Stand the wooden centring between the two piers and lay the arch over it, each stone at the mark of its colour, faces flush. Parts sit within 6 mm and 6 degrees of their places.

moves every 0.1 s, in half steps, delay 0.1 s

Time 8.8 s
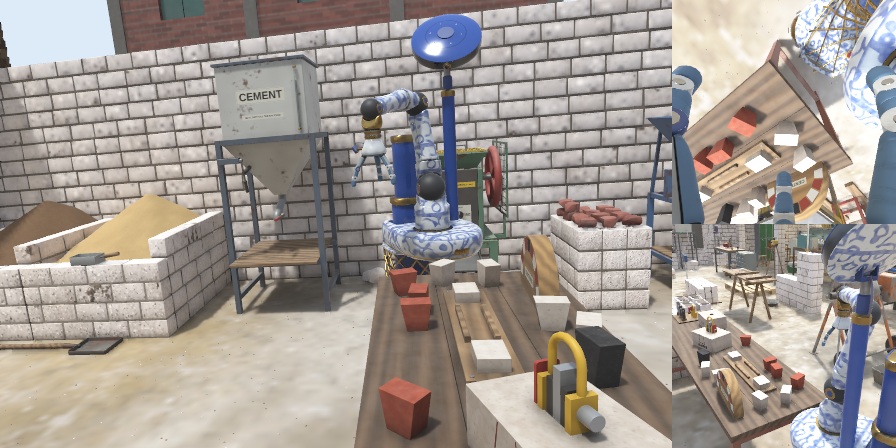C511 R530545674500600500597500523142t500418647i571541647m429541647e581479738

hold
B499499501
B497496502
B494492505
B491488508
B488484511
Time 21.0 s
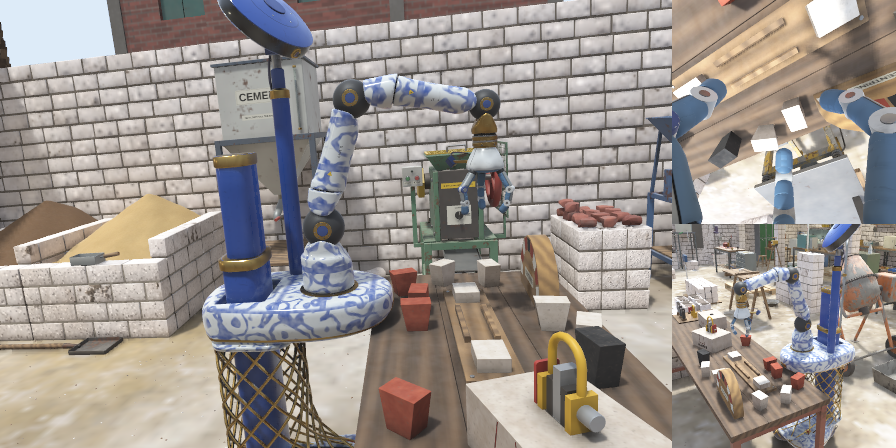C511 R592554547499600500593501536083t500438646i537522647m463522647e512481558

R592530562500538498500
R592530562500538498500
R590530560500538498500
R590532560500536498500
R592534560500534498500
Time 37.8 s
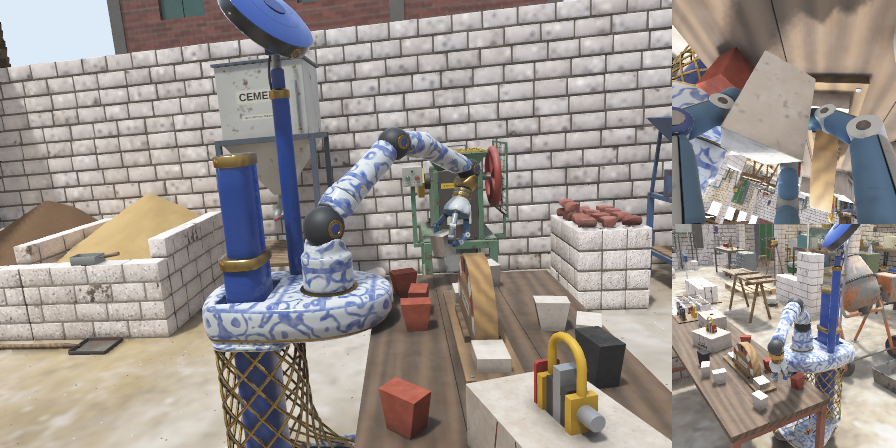C511 R583591618464587467568500427040t500454647i514513642m487514642e539509599

R494404432519488484500
R493412424519486484500
R492422414519486484500
R493436406519488484500
R493446400521488486500
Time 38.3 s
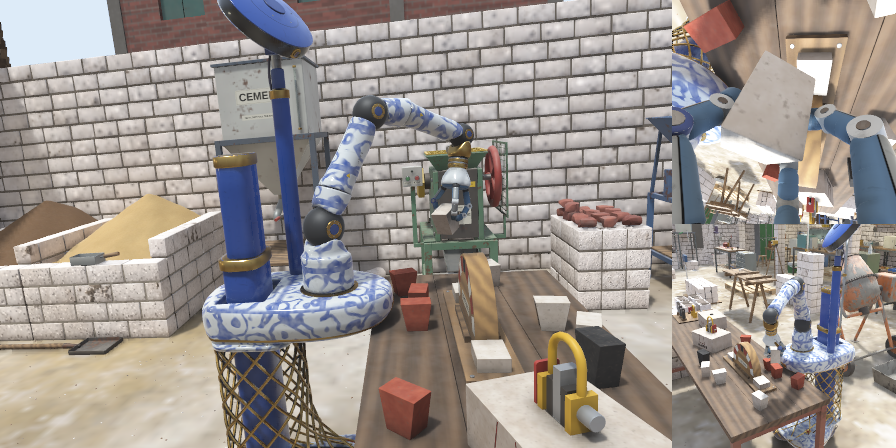C511 R581568599481596479576500435040t500454647i513513642m487514642e521487581

R492456396521488486500
R492464392519488486500
R492472390519488488500
R492478390521488488500
R494484388523488488500
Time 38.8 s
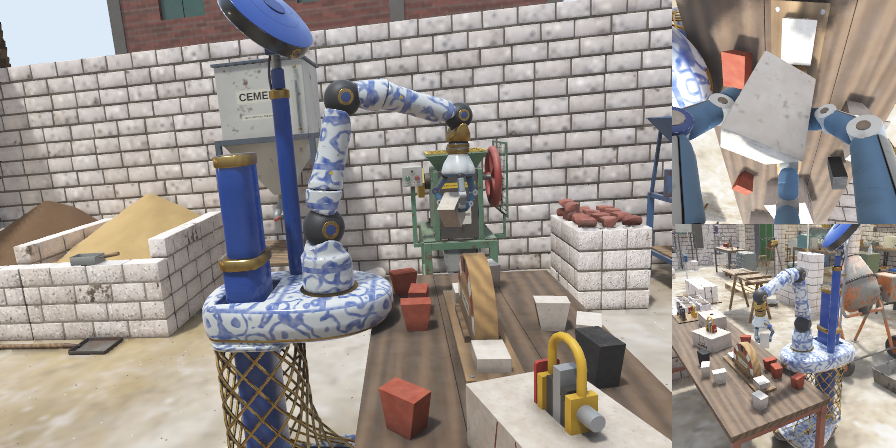C511 R580558575495600494582500443040t500454647i513513642m487514642e503479564

R491488386521486488500
R494494388521486490500
R494496388521488490500
R493500386521488490500
R493504386523486490500
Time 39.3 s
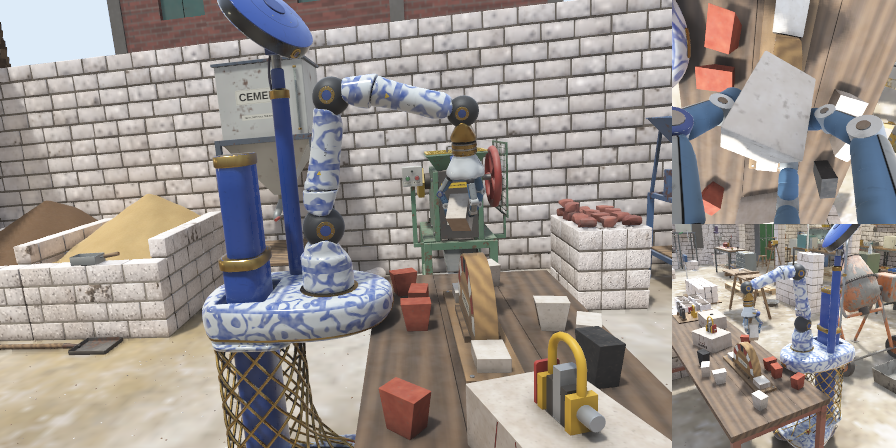C511 R578556543506598516589502454040t500454647i513513642m487514642e498477557

R494508388523486492500
R493512386523486492500
R494518388521488492500
R494526390523488492500
R494534392524486494500
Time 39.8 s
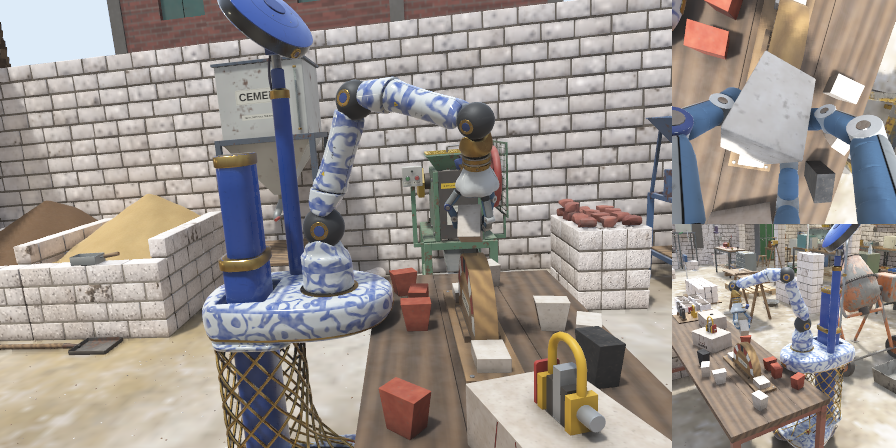C511 R576559514511592538594503465040t500454647i513513642m487514642e514482547

R494544394524486494500
R495554402524488494500
R496564410524488494500
R496576418524488496500
R497586428522488496500e533610403
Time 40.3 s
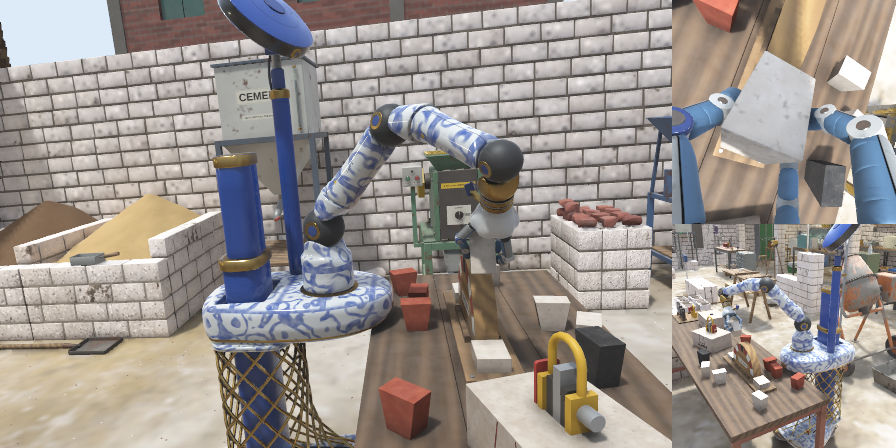C511 R574571488510581558597504477040t500454647i513513642m487514642e531501522

R499592444518490496500
R498596458514494499500
R500590480508496499500
R504580500504498500500
R506560518
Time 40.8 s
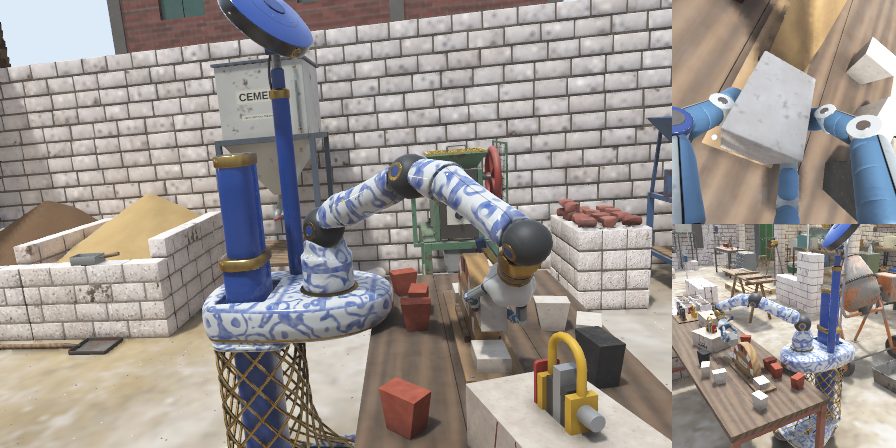C511 R573595474507570571599505486040t500454647i513513642m487514642e537528501

R504540522
R501518516
hold
hold
R500496500
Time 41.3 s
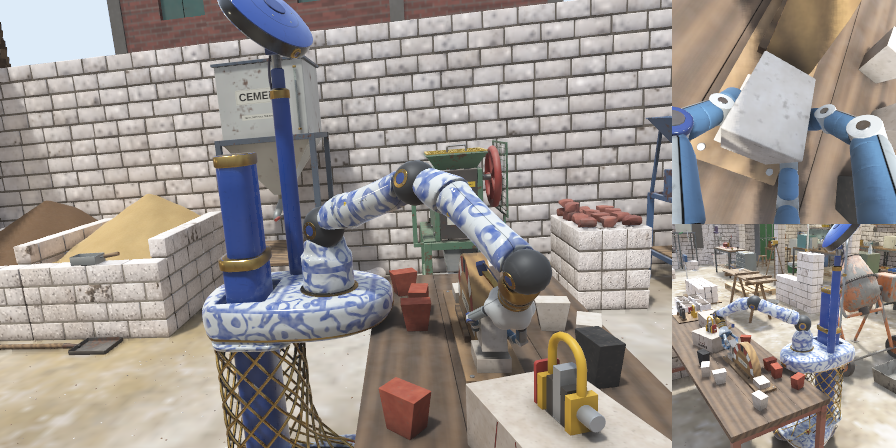C511 R574605478506570571599504487040t500454647i513513642m487514642e539530502

hold
hold
hold
R500496500
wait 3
R501502506500498500500
R501508512500494500500
R501512516
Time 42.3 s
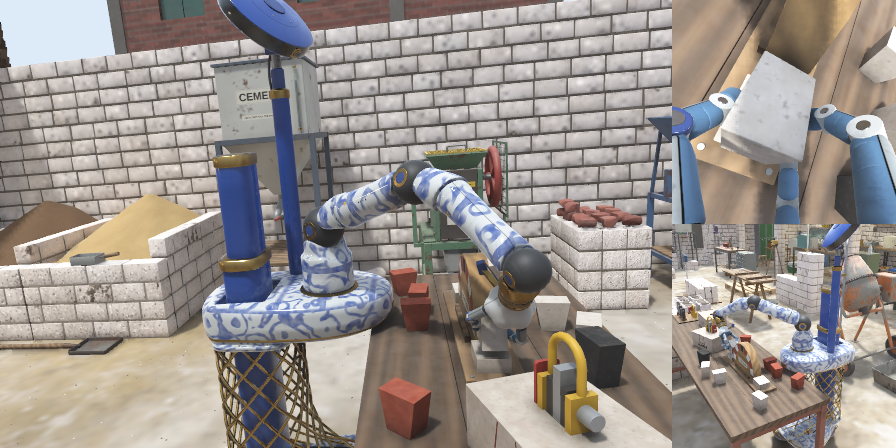C511 R575605478506570571599504487040t500454647i513513642m487514642e539530502

R501514516500496502500
R501512514
R501510510
R499504506
R498500502
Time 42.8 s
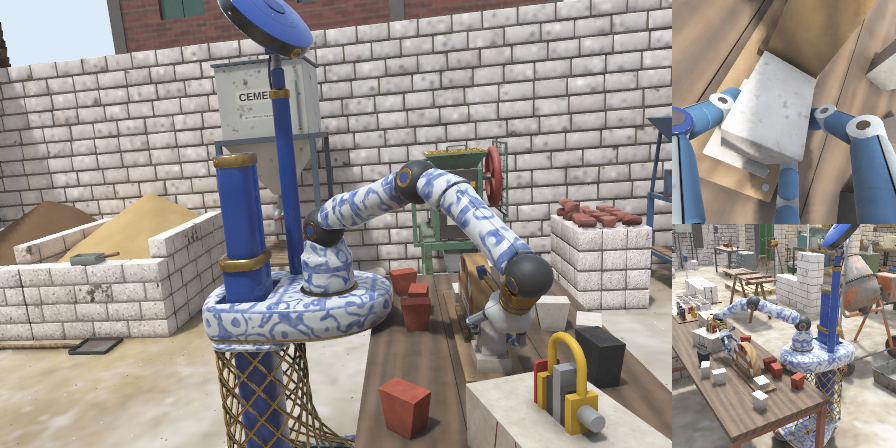C511 R575609482504570571599505490040t500454647i513513642m487514642e541530504

hold
hold
Rt500479499i510506499m490506499
Rt500469496i509505498m491505498
Rt500469495i509505497m491505497
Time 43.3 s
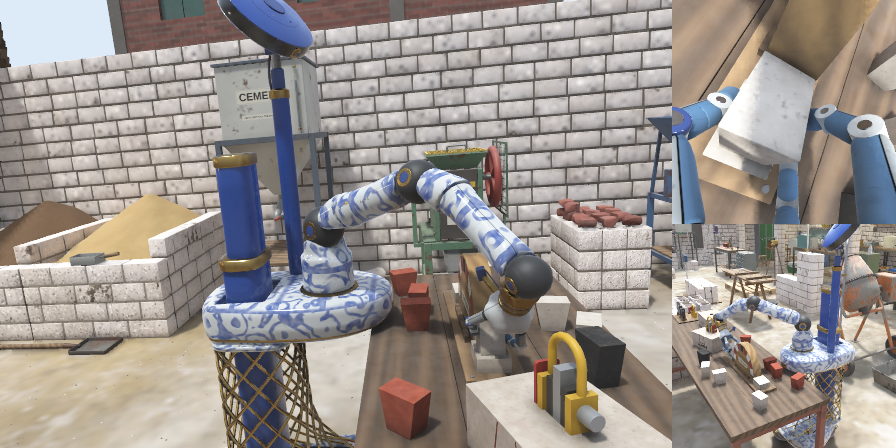C511 R575609482504570571599505490041t500452647i513513642m487513641e541530504

R500502500t500483496i512507499m487507500
R500502500t500505501i518508504m482507504
Rt500513503i513504505m487503505
Rt500513503i507501504m493500504
Rt500508501i503499503m497499503
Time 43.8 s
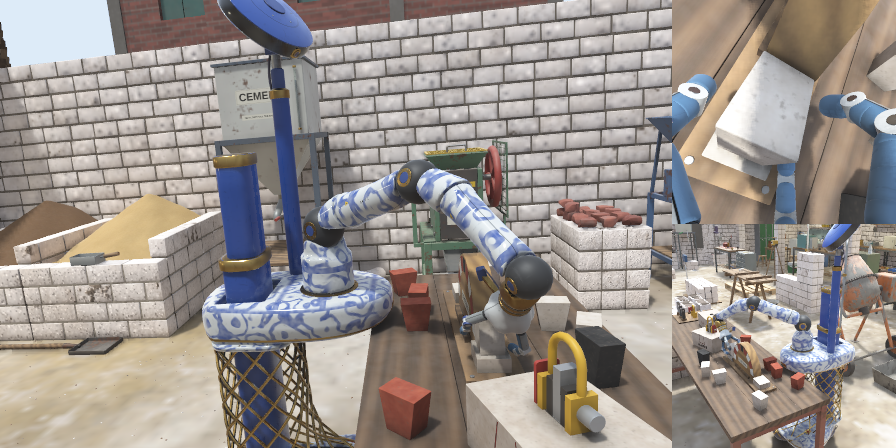C511 R575609483503570571599505490085t500430645i534523643m466522643e541530504

Rt500504501
hold
hold
R500482478i500500501m500500501
R500462456
R502446440498504498500
